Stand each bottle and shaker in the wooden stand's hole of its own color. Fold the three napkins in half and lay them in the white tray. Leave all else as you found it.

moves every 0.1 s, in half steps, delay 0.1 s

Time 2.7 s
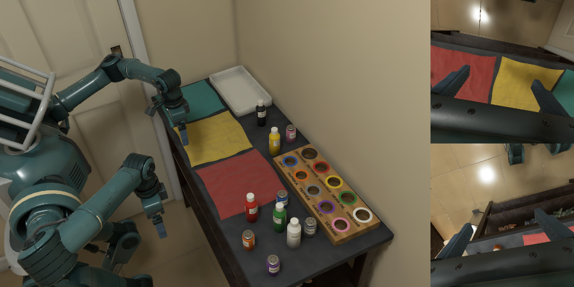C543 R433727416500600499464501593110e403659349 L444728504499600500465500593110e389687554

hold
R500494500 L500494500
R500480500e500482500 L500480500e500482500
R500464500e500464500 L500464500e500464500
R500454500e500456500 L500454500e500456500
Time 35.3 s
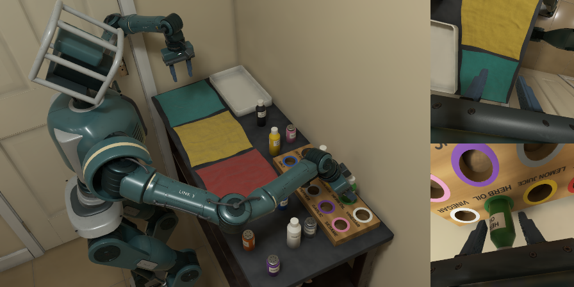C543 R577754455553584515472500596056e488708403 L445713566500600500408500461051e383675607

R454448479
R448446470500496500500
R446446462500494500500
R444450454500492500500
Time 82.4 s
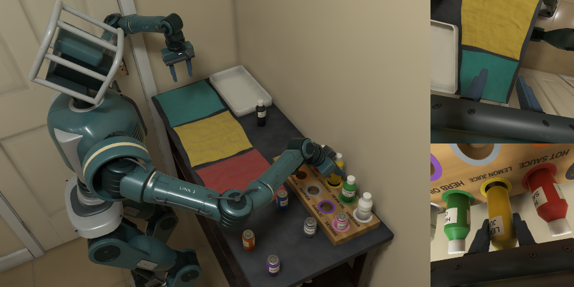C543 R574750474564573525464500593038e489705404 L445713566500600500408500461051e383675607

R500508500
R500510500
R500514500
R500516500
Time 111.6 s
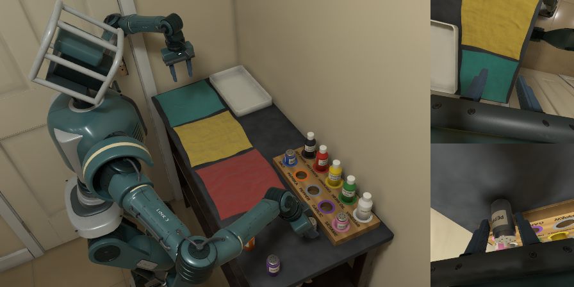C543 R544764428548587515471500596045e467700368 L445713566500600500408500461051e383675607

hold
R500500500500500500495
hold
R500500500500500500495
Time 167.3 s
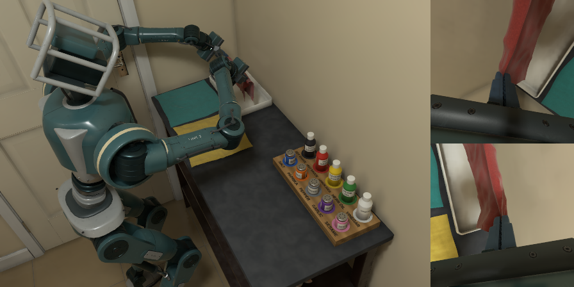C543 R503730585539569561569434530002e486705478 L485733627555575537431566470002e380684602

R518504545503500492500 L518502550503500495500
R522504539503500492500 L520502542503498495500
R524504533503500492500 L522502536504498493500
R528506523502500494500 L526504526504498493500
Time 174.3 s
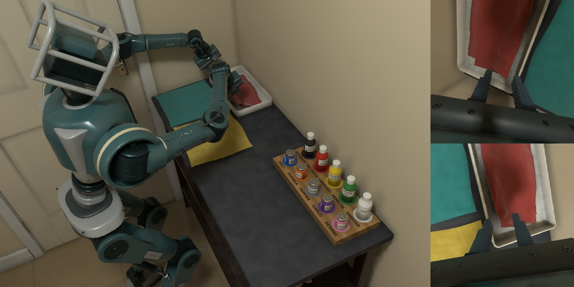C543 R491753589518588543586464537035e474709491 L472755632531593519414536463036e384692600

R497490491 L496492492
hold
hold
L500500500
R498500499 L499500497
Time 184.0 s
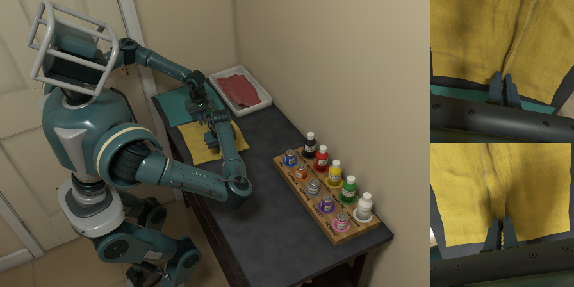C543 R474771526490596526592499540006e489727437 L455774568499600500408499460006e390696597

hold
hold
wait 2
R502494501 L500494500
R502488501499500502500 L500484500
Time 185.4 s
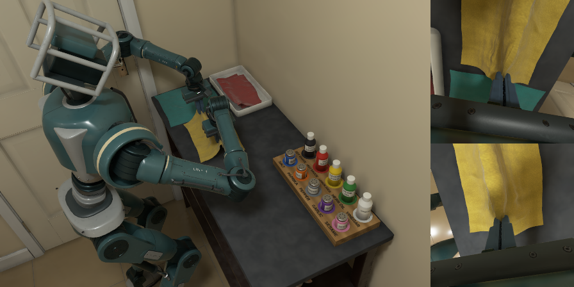C543 R474756526491596526592497540002e492721440 L455758568503600502408503460002e387688599

R503452502507500490500 L503452502507500490500
R504454508507500490500 L504454505507500490500
R506456516507500490500 L506456513508500488500
R509456523508500488500 L507456522508500488500
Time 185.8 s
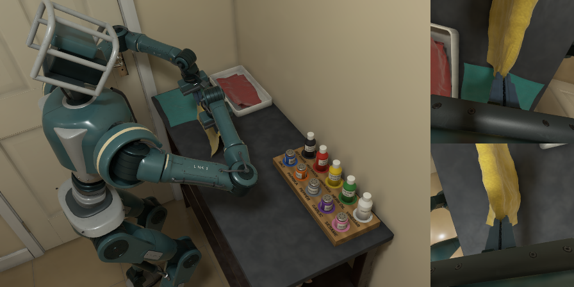C543 R475745527499595531591488540002e494717441 L456747569510599507409512461002e384683600

R509458530509500487500 L509460530508500488500
R510464533508500488500 L510464533508500488500
R512470537508500488500 L513470535508498488500
R514476538509498487500 L515476536508498488500
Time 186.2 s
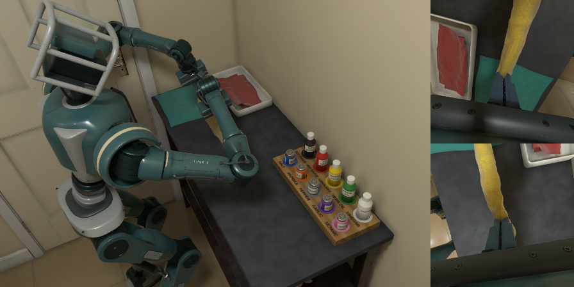C543 R476735533507593537590478539002e495713446 L458738575519597512411523461002e380679601

R515486539509498487500 L515484539509500487500
R519494541509500487500 L516490541509500487500e482494505
R521496548509498487500 L521496548510498485500e489494502
R527498554510498485500 L527496554510498485500e488502504
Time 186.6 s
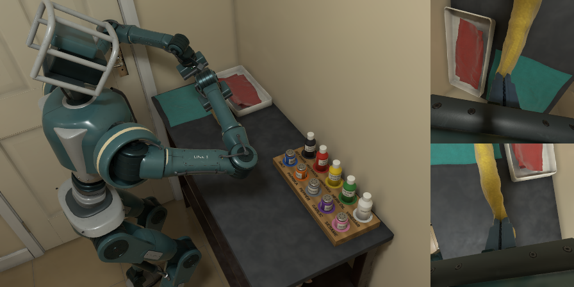C543 R480732541516589543586466537002e495711452 L461734584528594518413533463002e377678602

R531498559512498486500 L531498559512498486500
R534496561513498484500 L534496561513498484500
R538498563511498483500 L538496563511498483500
R537498565510498485500 L538496566510498485500
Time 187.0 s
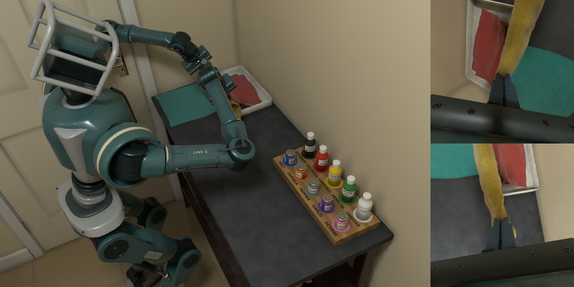C543 R487731554525583550582454536002e493710459 L468733596538588527418546465002e375679603

R537498565510498488500 L537498565509498487500
R537498565510498488500 L538496563509498487500
R535498564509500487500 L535496564509500487500
R530498563508500488500 L530498563508500488500
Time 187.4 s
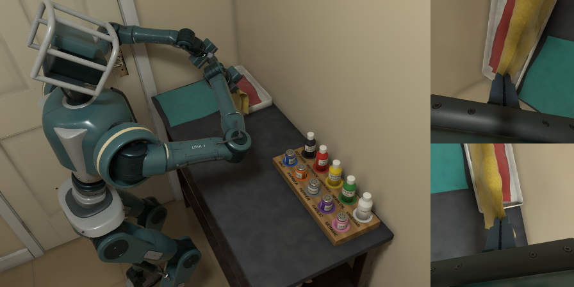C543 R494731567531577555577445533002e491708467 L476733609546583532424555467002e377681603

R525500560507498490500 L526498562507498490500
R522500558505498492500 L522498558505498492500
R522500555505500492500 L520500554505500492500
R519502551503500492500 L520500554503500492500
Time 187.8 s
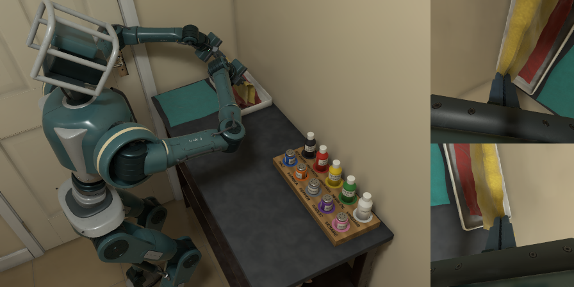C543 R501730581537571559571437531002e487706476 L482732623552577537429563469002e379684602

R520502546503500492500 L520500549503500492500
R520500542504500493500 L520500542504500493500
R521502538504500493500 L521502538504498493500
R524504533504500493500 L523500534504498493500
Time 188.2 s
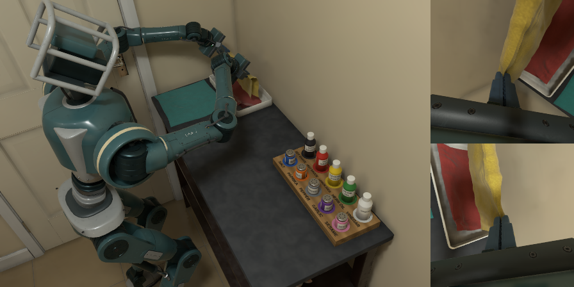C543 R506730593541567562567432529002e481704485 L488732635557573539433568471002e383686601

R526502526503500495500 L526502526503500495500
R526502519502500494500 L526502519502500494500
R523506513502500494500 L525506514502500494500
R521510509503500495500 L519508510503500495500
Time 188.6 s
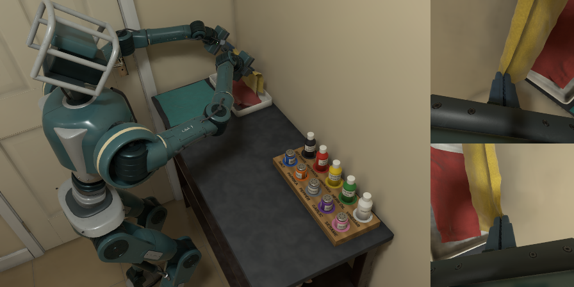C543 R511731600544564563564429528002e476702491 L493733642559569541436571472002e388688598

R517512507 L516510508502500497500
R513510506501500498500 L513510506502500497500
R509508504501500498500 L509508504
R508506503499500497500 L508506503501500498500
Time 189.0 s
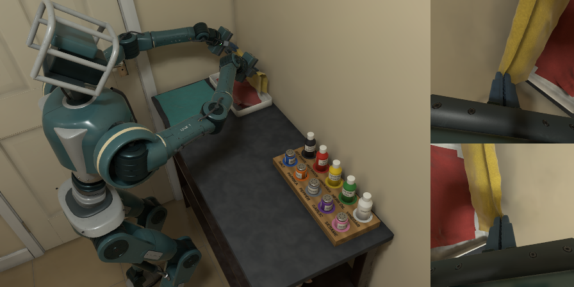C543 R515733602545562564563427527002e474702493 L497735643562567542438574473002e392690596

hold
L502502501
hold
hold
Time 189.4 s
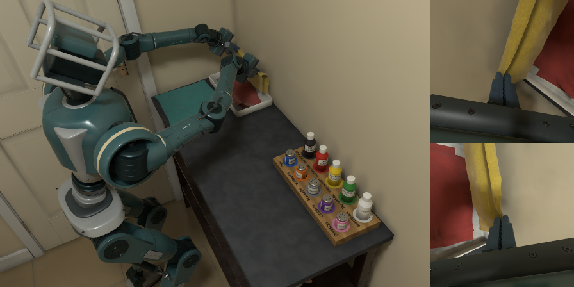C543 R516734602546562564562426527002e473702494 L498736644562566542438574474002e393691595

hold
hold
hold
hold
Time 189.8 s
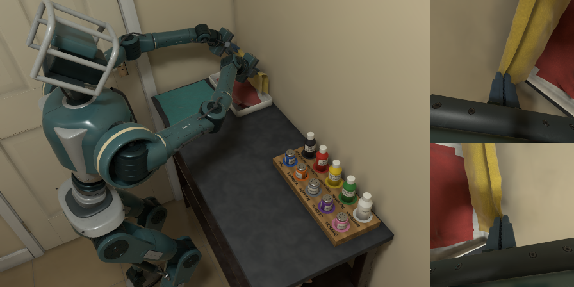C543 R516734602546562564562426527002e473702494 L498736644562566542438574474002e394691595

hold
hold
hold
hold
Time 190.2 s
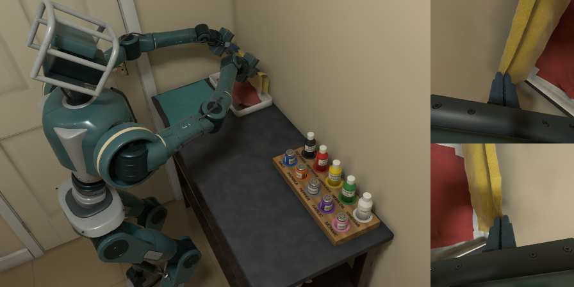C543 R516734602546562564562426527002e474702494 L498736644562566542438574474002e394691595

hold
hold
R498506499501500498500 L498506499501500498500
R497514498502500497500 L497512498501500496500
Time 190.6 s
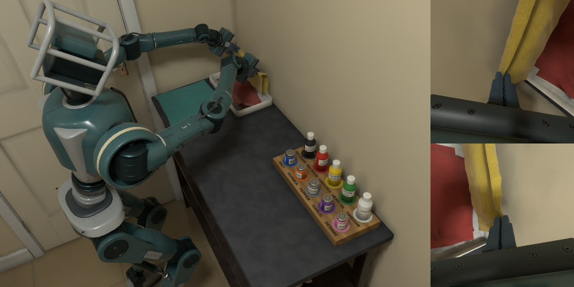C543 R516734602546562564562426527002e474702494 L498736644562566542438574474002e394691595

R497518498503500495500 L496516499502500494500
R500516500503500495500 L500518500503500495500
R509514504502500494500 L509514504503500495500
R516512505502500494500 L516510508
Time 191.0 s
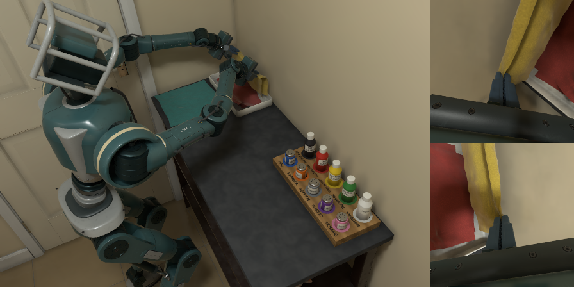C543 R516737602548559565559424525002e474705492 L497739644564564543441577475002e392693596

R516510505 L516510508501500496500
R514510504501500498500 L513510506
R507514504 L507514504
R500520500 L500520500
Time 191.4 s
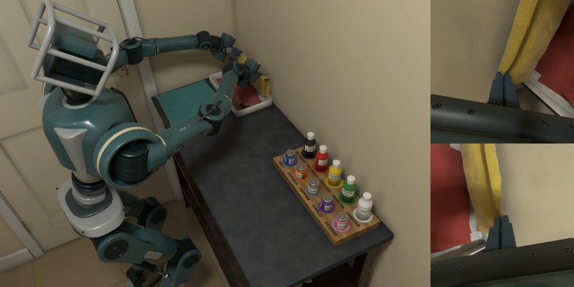C543 R519740603550557566557422525002e472705495 L501741645566561543443578475002e395695594

R491526496496502502500 L492526497498500503500
R486528493496502507500 L486528496496502507500
R479526491495502508500 L481528492495502508500
R478526490495502508500 L476528489495502508500
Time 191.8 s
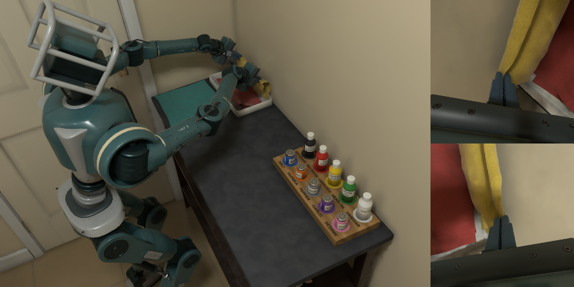C543 R518745602549559564559423525002e470707495 L499747644565564542441577474002e395697593

R476524489493502510500 L473526490493502510500
R473524490493502510500 L473524490493502510500
R474524488493502510500 L474522488493502510500
R473524487493502510500 L474524488493502510500
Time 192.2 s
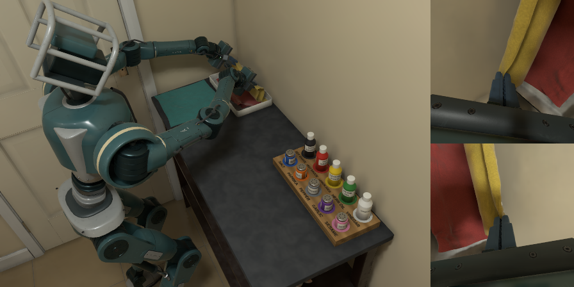C543 R512750600545565561565429528002e471709494 L494752642560570538435571472002e392698596

R473522487493502510500e506502494 L474524488493502510500
R473520490493502510500 L472522489493502510500
R473520490493502510500 L474522488495502508500
R472522489495502508500 L474522488495502508500
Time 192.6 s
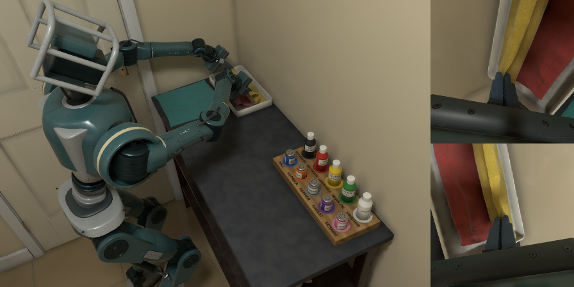C543 R506756597541572556570436530002e472710493 L488758639555576533430564470002e388699597

R474520488495502508500 L473520490492502509500
R476520489493500510500 L476518489492502509500
R478518490495500508500 L478518490495502508500
R479516491494502506500 L481516490496502507500
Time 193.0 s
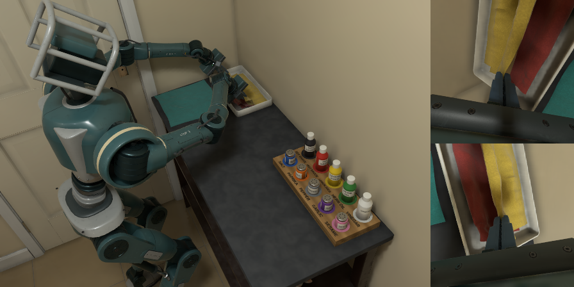C543 R500760595536577553575442532002e472712492 L482762637551581529425558468002e385699599

R481512492494502506500 L481514492496502507500e492494504
R483512493496500507500 L483514493496500507500
R484510495497500505500 L487510494497500505500
R487510494497502505500 L489508495497500505500
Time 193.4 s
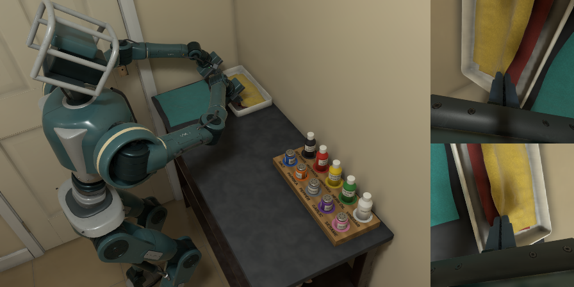C543 R496763593533580549578447534002e471714492 L478765635547585525422553466002e383699600

R489508495 L491508496
R492506497498500503500 L492506497496502502500
hold
hold
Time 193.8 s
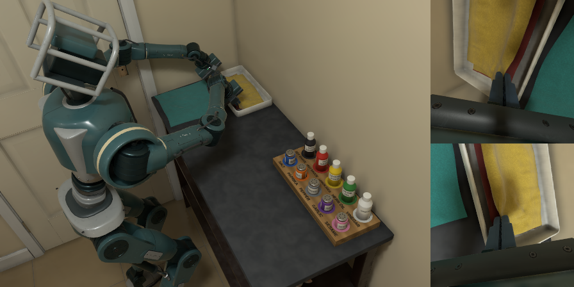C543 R494765592531582547580450534002e471714491 L476767634545587523420550466002e382699600

hold
R504498501500500500513 L504500501500500500513
R508496503500500500518 L508498503500500500518
R505496503499500502500 L506496502501500503500
